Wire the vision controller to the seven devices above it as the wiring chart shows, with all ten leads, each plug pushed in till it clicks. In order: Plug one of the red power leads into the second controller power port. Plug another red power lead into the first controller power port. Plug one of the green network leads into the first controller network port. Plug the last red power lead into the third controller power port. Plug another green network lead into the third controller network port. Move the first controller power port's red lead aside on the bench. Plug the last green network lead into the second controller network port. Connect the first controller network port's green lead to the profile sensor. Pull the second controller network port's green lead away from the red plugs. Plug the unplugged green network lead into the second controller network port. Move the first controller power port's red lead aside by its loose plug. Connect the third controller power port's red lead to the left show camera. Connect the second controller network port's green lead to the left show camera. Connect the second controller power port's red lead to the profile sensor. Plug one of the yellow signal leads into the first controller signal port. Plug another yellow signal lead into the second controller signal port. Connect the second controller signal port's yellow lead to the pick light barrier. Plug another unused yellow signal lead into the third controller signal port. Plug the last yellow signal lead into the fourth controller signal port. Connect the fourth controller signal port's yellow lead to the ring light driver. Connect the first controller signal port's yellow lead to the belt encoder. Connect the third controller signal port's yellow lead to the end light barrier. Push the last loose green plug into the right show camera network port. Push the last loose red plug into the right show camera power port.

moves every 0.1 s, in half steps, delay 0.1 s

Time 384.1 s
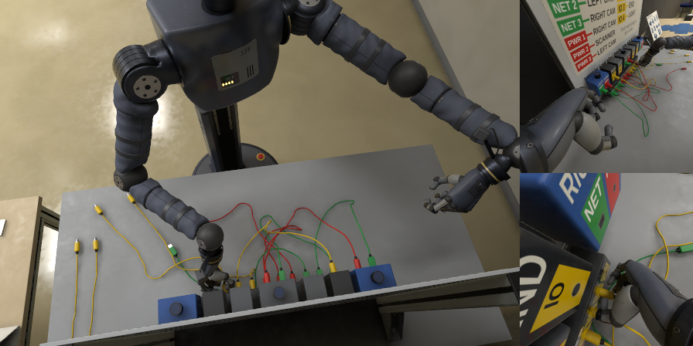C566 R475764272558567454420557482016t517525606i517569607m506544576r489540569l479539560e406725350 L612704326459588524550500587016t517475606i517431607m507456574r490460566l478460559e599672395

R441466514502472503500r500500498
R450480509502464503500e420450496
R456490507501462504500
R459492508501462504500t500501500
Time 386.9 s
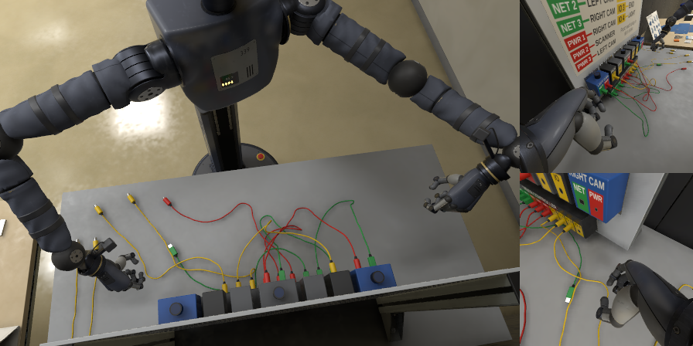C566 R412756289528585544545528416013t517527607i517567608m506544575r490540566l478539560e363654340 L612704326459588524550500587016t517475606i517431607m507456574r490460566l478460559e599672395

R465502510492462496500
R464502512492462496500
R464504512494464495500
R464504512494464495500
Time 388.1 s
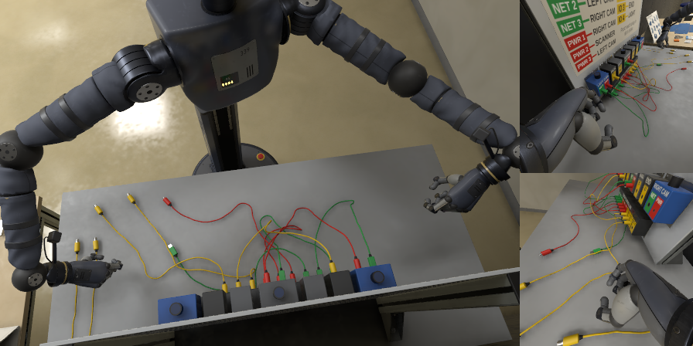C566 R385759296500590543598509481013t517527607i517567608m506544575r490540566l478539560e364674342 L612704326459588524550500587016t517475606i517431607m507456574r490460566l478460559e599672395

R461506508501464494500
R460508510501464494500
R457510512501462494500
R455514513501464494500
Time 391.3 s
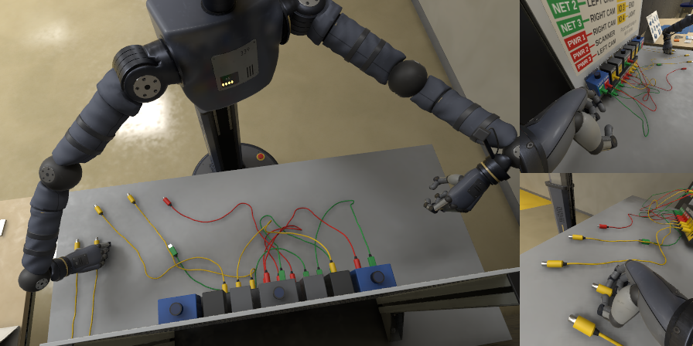C566 R368779309489591540597500526003t518533606i519559607m506544573r490540564l479539558e376694339 L612704326459588524550500587016t517475606i517431607m507456574r490460566l478460559e599672395

R500482500t500502499i500497499m500500497r500500497l501500498
R500472500m500500497l501500498
R501466502m500500497r500500497l500500498
R498456501m500500497l500500498
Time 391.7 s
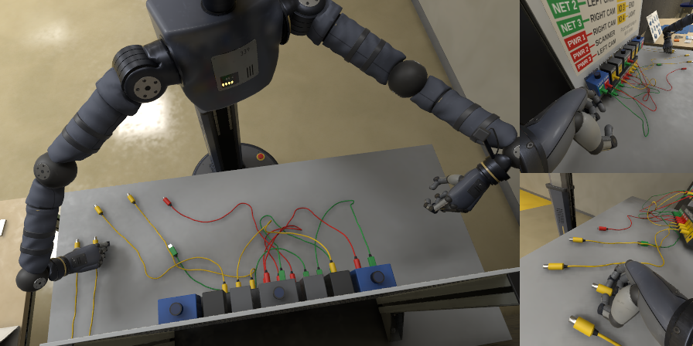C566 R368774309489591540596500526003t518533606i518559608m506544569r490540561l479539555e371689341 L612704326459588524550500587016t517475606i517431607m507456574r490460566l478460559e599672395

R498452501
R500468500m500500497r500501497l500501498
hold
Rm500500497l500501498
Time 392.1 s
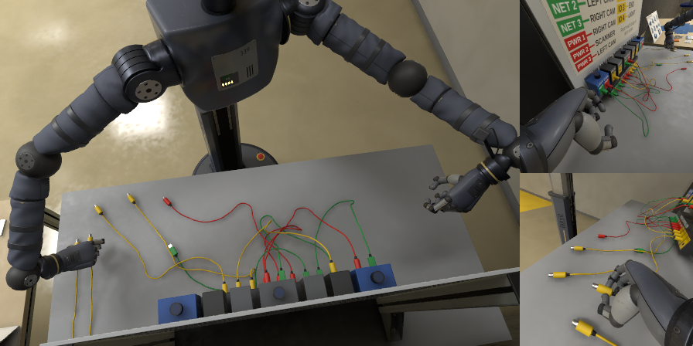C566 R368767309489591540596500526003t518533606i518559608m506544565r490540558l479540553e367683343 L612704326459588524550500587016t517475606i517431607m507456574r490460566l478460559e599672395

hold
Rm500501498r500501499l500501499
R507498500501502502500
R524492495501506502500e494482499
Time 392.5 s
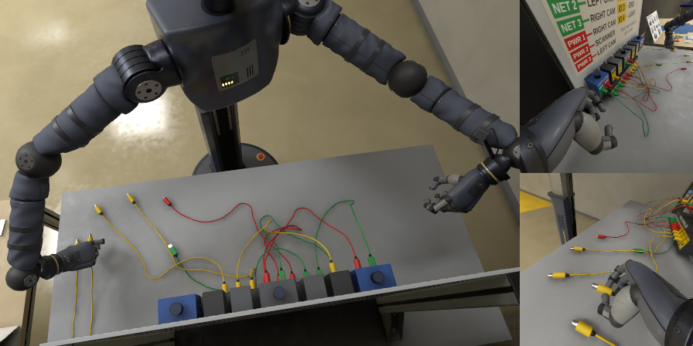C566 R368767309489591540597500526003t518533606i518559608m506544563r490541557l478541551e367684343 L612704326459588524550500587016t517475606i517431607m507456574r490460566l478460559e599672395

R537486490501514504500r499502499
R543484488500526510500i501495497
R545486490501534512500i501496498
R540488490503536510500t500503498i501495497
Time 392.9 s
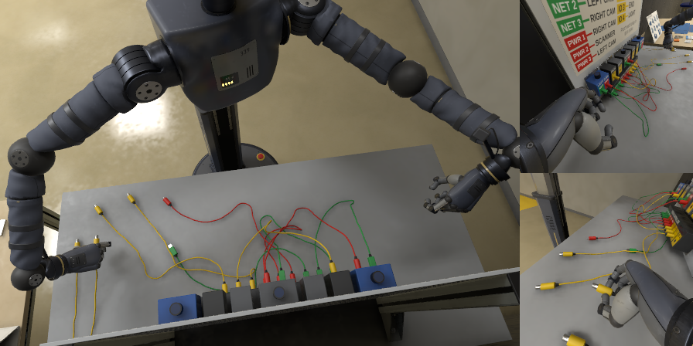C566 R377764307490590543599506512004t518533606i518559608m506545562r490543556l478542551e364676344 L612704326459588524550500587016t517475606i517431607m507456574r490460566l478460559e599673395

R535488490503536510500t500504497i501494496
R535488490504536512500t500504498
R536490488504536512500t500502499i501495498
R535492490505536511500t500501499i501496498
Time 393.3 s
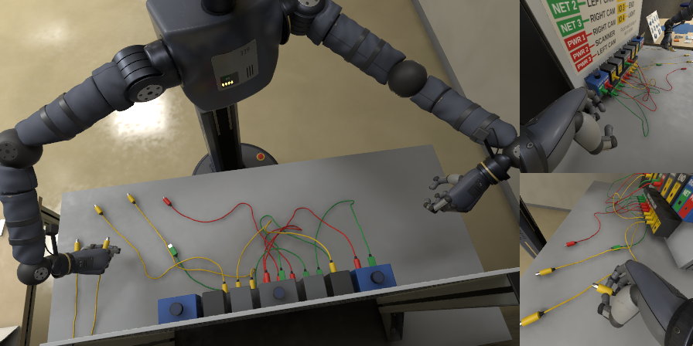C566 R385761305494588548598515485003t518534605i518559607m506545562r490543556l478542551e362668344 L612704326459588524550500587016t517475606i517431607m507456574r490460566l478460559e599673395

R535492490505536511500
R535492490504536509500
R535494490506536508500
R535494490507536510500
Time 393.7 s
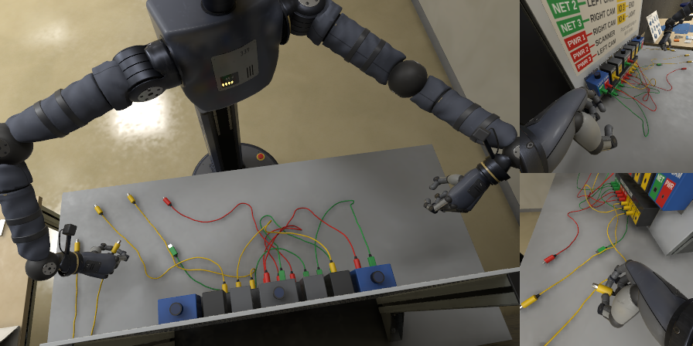C566 R392760303500586552590523463004t518534605i519559607m506545562r490543556l478542551e362662342 L612704326459588524550500587016t517475606i517431607m507456574r490460566l478460559e599673395

R536494488507536510500
R536496488506536508500
R535498490508538507500
R535498490508538507500
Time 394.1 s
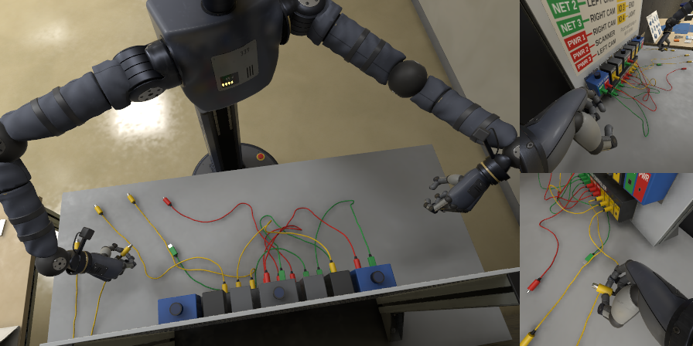C566 R400759300509583555575531441003t518534605i519559607m506545562r490543556l478542551e362657341 L612704326459588524550500587016t517475606i517431607m507456574r490460566l478460559e599673395

R533498488508536507500
R533498488508536507500
R536498488506536505500
R536498488506536505500
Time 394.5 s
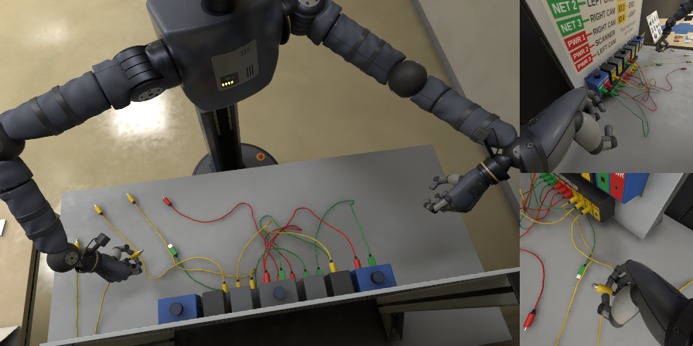C566 R409758298522580556551540423003t518534605i519559607m506545562r490543556l478542551e363655340 L612704326459588524550500587016t517475606i517431607m507456574r490460566l478460559e599673395

R535500490508538504500
R535500490508538504500
R535500490507538502500
R535500490507538502500
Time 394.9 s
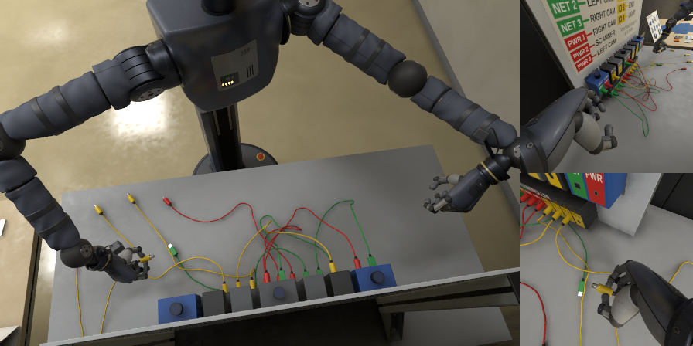C566 R418758295535578552526546415003t518534605i519559607m506545562r490543556l478542551e362656340 L612704326459588524550500587016t517475606i517431607m507456574r490460566l478460559e599673395

R535500490507538502500
R533500491507538502500
R534500492506538501500
R534500492506538501500
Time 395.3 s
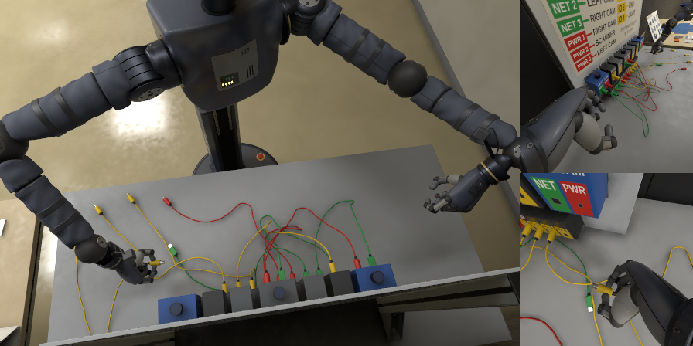C566 R425758292547576545501550414003t518534605i519559607m506545562r490543556l478542551e362661342 L612704326459588524550500587016t517475606i517431607m507456574r490460566l478460559e599673395

R534500492507538500500
R533500491504540499500
R534502492504540499500
R534502492504538499500
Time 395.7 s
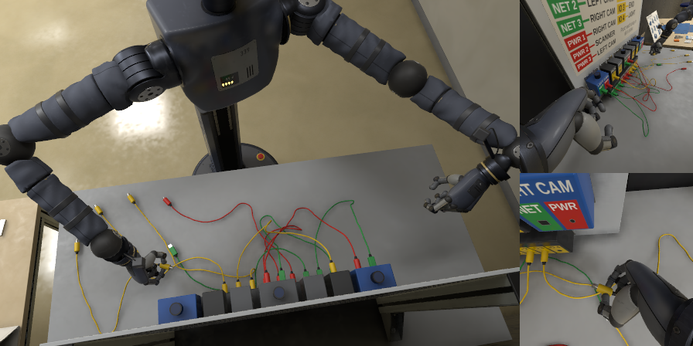C566 R433758290559574532476554419003t518534605i519559607m506545562r490543556l478542551e362669344 L612704326459588524550500587016t517475606i517431607m507456574r490460566l478460559e599673395

R532500494503538500500
R534500495503538500500
R534502495503538498500
R534502495502540499500
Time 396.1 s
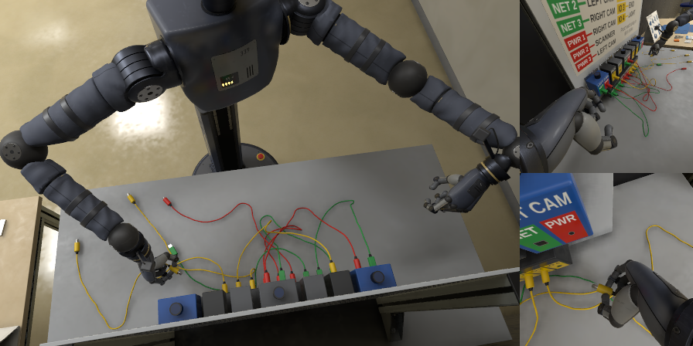C566 R441758288566573516454556431003t518534605i519559607m506545562r490543556l478542551e363680346 L612704326459588524550500587016t517475606i517431607m507456574r490460566l478460559e599673395

R535500497502540499500
R536500496502538499500
R535502494500538500500
R535502497500538500500
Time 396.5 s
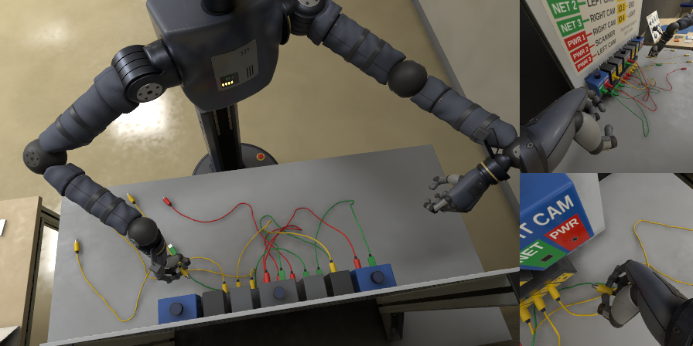C566 R448758287569573499439557445003t518534605i519559607m506545562r490543556l478542551e367691348 L612704326459588524550500587016t517475606i517431607m507456574r490460566l478460559e599673395

R536502498500538500500
R535504497500538500500
R536504496500538500500
R540508493500538500500
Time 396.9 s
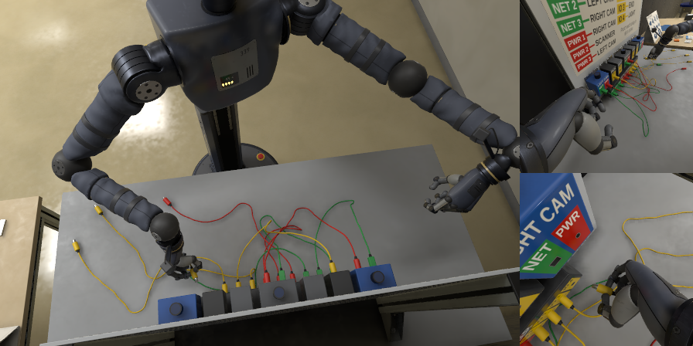C566 R455759285565573479425557466003t518534605i519559607m506545562r490543556l478542551e377705349 L612704326459588524550500587016t517475606i517431607m507456574r490460566l478460559e599673395

R543514488500534500500
R542528479500524500500e574556506
R534538475500514500500e565544507
R517536480500506500500t500504499i501493498
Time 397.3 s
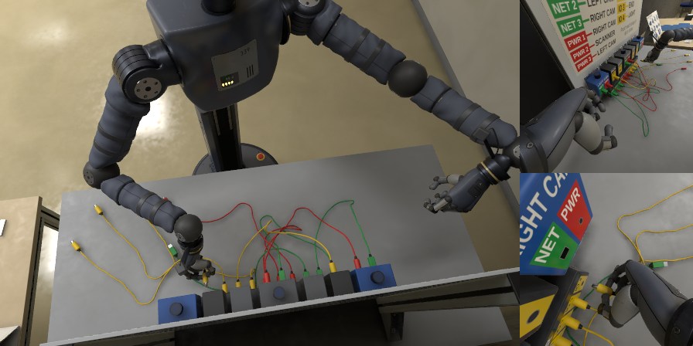C566 R464763281558573464419557485003t518534605i519559607m506545562r490543556l478542551e392718349 L612704326459588524550500587016t517475606i517431607m507456574r490460566l478460559e599672395

R504526485t500506498i501492497
R498514494
Rt501505498i501493497
Rt501505498
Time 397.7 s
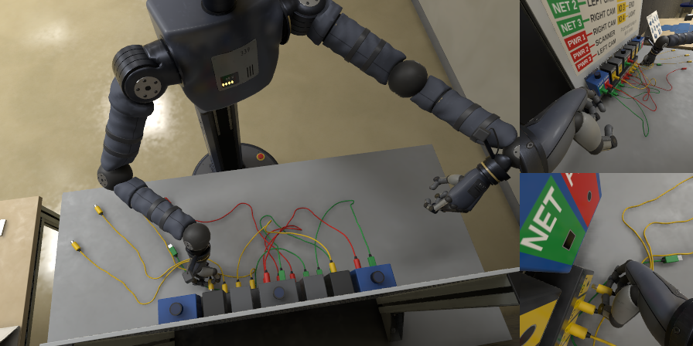C566 R466769278557573462419557487003t517534606i518559608m506545562r490543556l478542551e398721349 L612704326459588524550500587016t517475606i517431607m507456574r490460566l478460559e599672395

hold
R502498499500502500500
R502494496504506499500
R502492493507508500500
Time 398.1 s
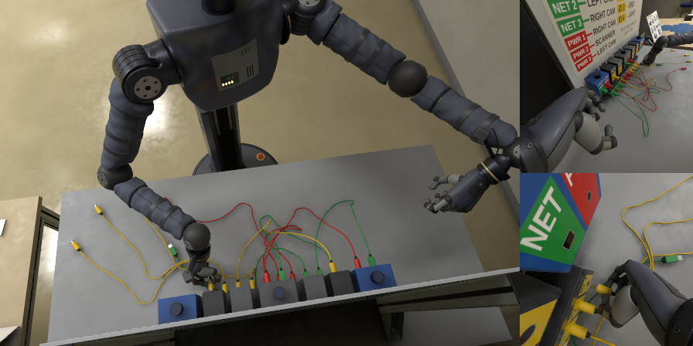C566 R467768278557573462419557488003t518533606i518559608m506545562r490543556l478542551e399721349 L612704326459588524550500587016t517475606i517431607m507456574r490460566l478460559e599672395

R503496490
R503500490
R501500492
R500498493
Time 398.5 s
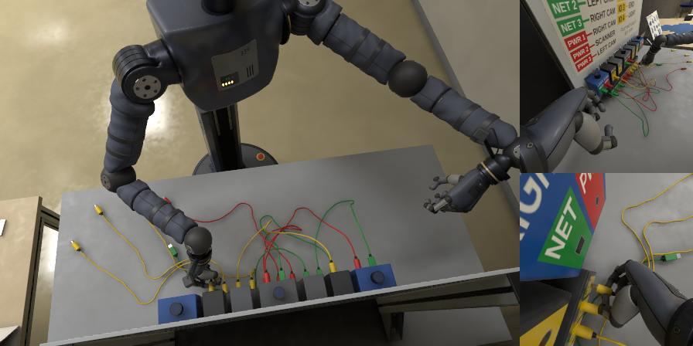C566 R467768276556574462419558492003t518533606i518559608m506545562r490543556l478542551e400721347 L612704326459588524550500587016t517475606i517431607m507456574r490460566l478460559e599672395

R500498493
R501500492
Rt500506497i501492496
Rt501508497i502491496
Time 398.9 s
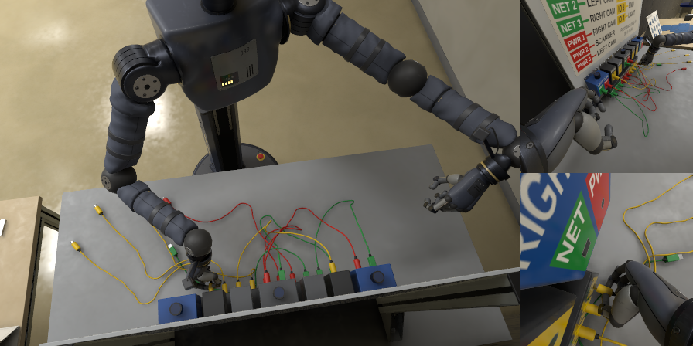C566 R467768275556574462419558492003t517533606i518559608m506545562r490543556l478542551e401721347 L612703326459588524550500587016t517475606i517431607m507456574r490460566l478460559e599672395

Rt501509496i502490495
Rt501510495i502489494
R501498494498502501500t502516492i503484491m500500501r500500501
R502496489496502501500t504523485i506477483
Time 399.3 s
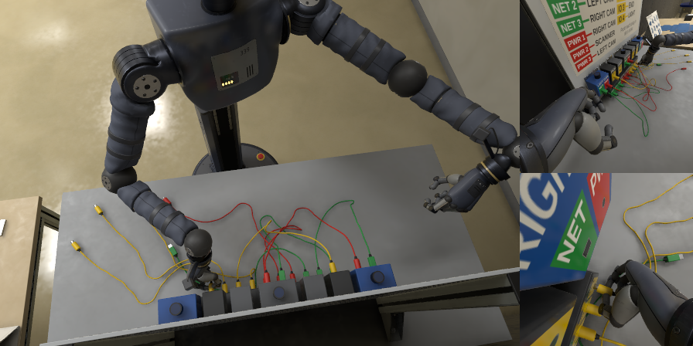C566 R467768275556574462419558492003t517534606i518559608m506545562r490543556l478542551e401721347 L612703326459588524550500587016t517475606i517431607m507456574r490460566l478460559e599672395

R504494485494502499500t505525484i506475482
R504492482494504499500
R505490479493504498500r500500499
R505490476492504499500m500500499
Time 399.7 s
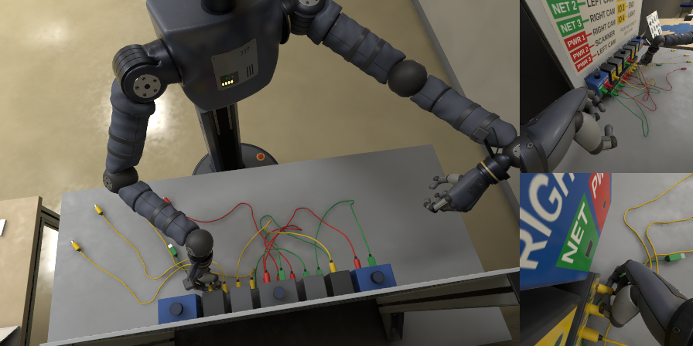C566 R467767273555573459418557493001t516535605i518559608m506545563r490543557l478542551e402722347 L612703326459588524550500587016t517475606i517431607m507456574r490460566l478460559e599672395

R507490472492504499500t505524484i506474481e517508500
R506490471492504499500e522510503
R507488472492504499500e518508501
R510488473e515504494
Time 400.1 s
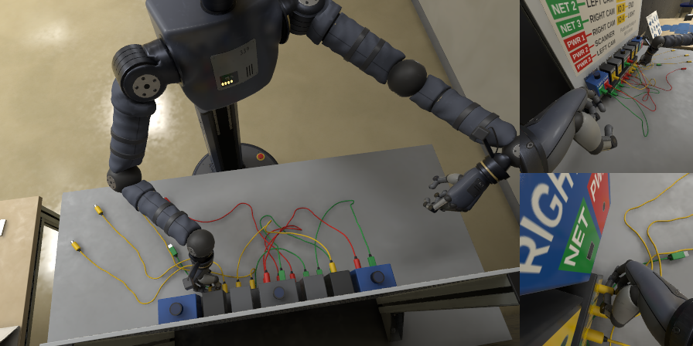C566 R467767271554571454418557493001t515536605i518560608m506545562r490543556l478542551e405724349 L611703327459588524550500587016t517475606i517431607m507456574r490460566l478460559e599672395

R506490478
R502492489
R499496498e501506514
Re504506512
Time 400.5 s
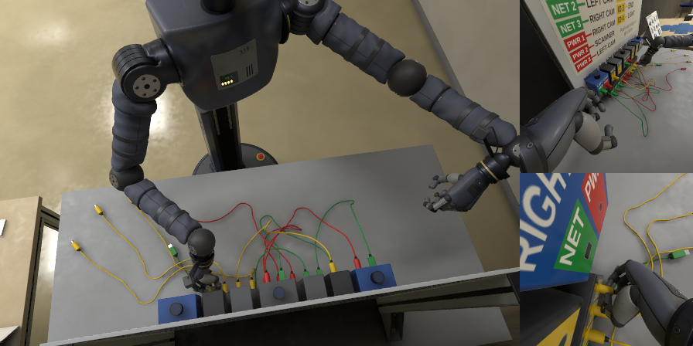C566 R467767271553570453418558493001t515537605i518560608m506545562r490543556l478542551e405724349 L611703326459588524550500587016t517475606i517431607m507456574r490460566l478460559e599673395

hold
hold
hold
Rt505522485i506475482m500500501
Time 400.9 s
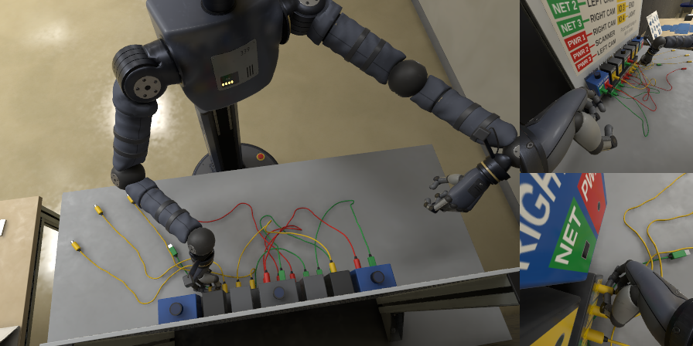C566 R467767272554570453419558493001t515536605i518560608m506545562r490543556l478542551e405725351 L612703326459588524550500587016t517475606i517431607m507456574r490460566l478460559e599672395

Rt504513492i504484490m500499504r500499503l501499503
Rt502498500i500500497m500498508r500499504
Rt501491501i499508499m500500507r500498508l501498507
Rt501490501i499509499m500500506r500499505l500499504
Rt501490502i499508500m500500505r500499504
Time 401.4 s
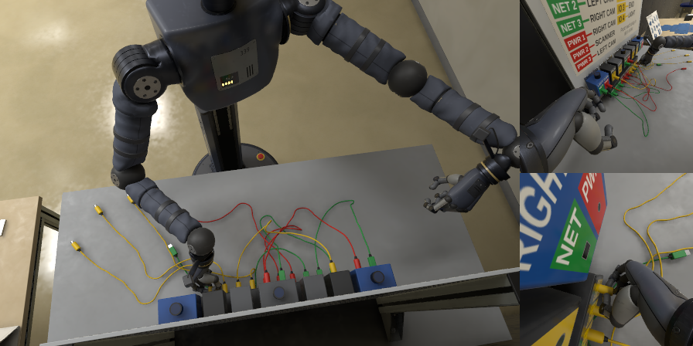C566 R468767271554570452419558493008t517531606i518565607m506544570r490541562l479539556e406725351 L612704326459588524550500587016t517475606i517431607m507456574r490460566l478460559e599672395

Rt501496500i500503500r500500504l500500502
Rt500499500r500500505
Ri500499501r500500505
Ri500499500m500501501l500500501
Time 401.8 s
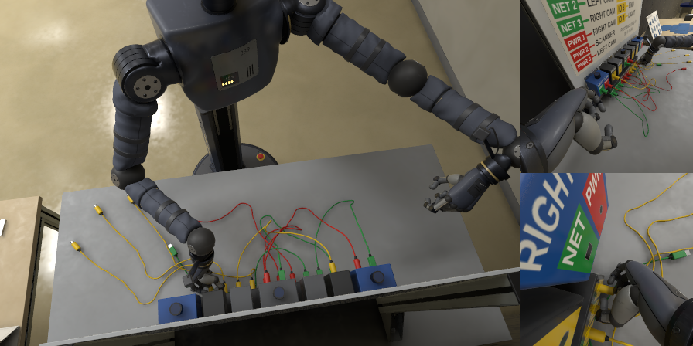C566 R467766271554570452419558492016t517525606i517570607m506543574r490540567l478539559e405725351 L612704326459588524550500587016t517475606i517431607m507456574r490460566l478460559e599672395

R499504498i500499500
hold
R497502500
Rr500501500
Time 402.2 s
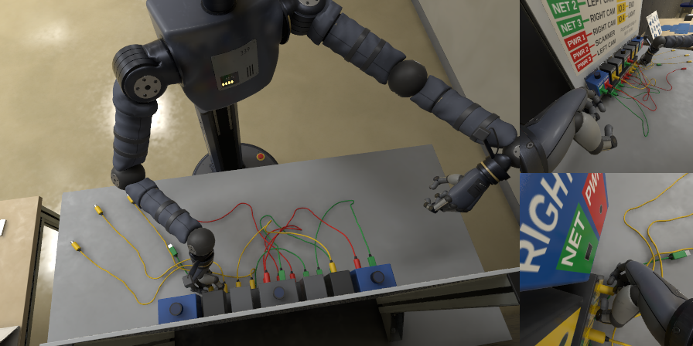C566 R467766271554570452419557493016t517525606i517569608m506544574r490540569l478539559e405725351 L612704326459588524550500587016t517475606i517431607m507456574r490460566l478460559e599672395

R494496499r500500499
R485482503
R472468506500496500500r500500499
R455460510500486503500r500500498
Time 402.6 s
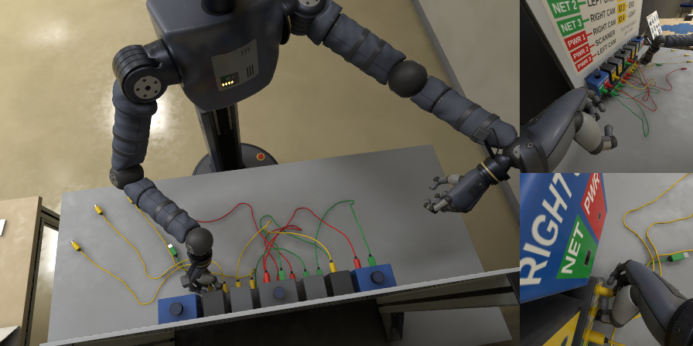C566 R465764272554570453418557492016t517525606i517569608m506544575r490540568l478539559e402724351 L612704326459588524550500587016t517475606i517431607m507456574r490460566l478460559e599672395

R445462513501478504500
R449474512502470506500
R459484508500464507500
R465490503500462507500e439454498
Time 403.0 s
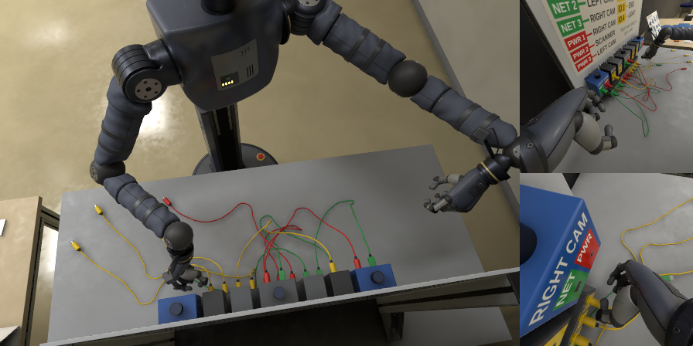C566 R455758274558572462419555480016t517525606i517569608m506544575r490540566l478539559e391718352 L612703326459588524550500587016t517475606i517431607m507456574r490460566l478460559e599672395

R468492504499462506500t500501500i500499500e442450498
R468494506498464507500t501506498i501494498m500500498r500500498l501500499e447450502
R468494506498464507500t500502500i500498500m500500499r500501500l501500500
R466494505498462507500t501507498i501493498m500499498r500500498l500500499
